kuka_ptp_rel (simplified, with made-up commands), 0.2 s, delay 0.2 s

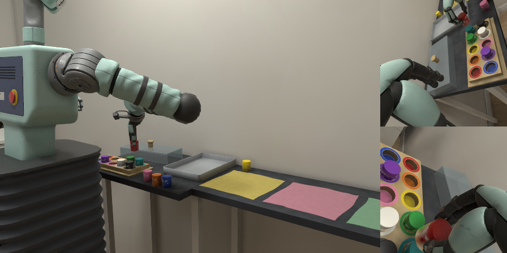R joints 55 49 -66 128 64 -73 56, 367 -40 117, 0 0 -100, 58 81 0, 26, tips 12 20 105, 18 58 105, 3 59 106. L joints 3 48 29 137 133 -126 27, 301 312 233, 0 0 -100, -58 82 0, 81, tips 13 10 103, 18 -89 104, 3 -90 105. Torso joints 285. Base. Camera -512 -1113 429, 74 65 -18, 66 -75 -2

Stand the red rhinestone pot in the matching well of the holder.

R: PTP_REL {A1 1.89, A2 -6.67, A3 -1.11, A4 -3.78, A5 -1.26, A6 -3.21, A7 4.12}
R: GRIP(11.0)
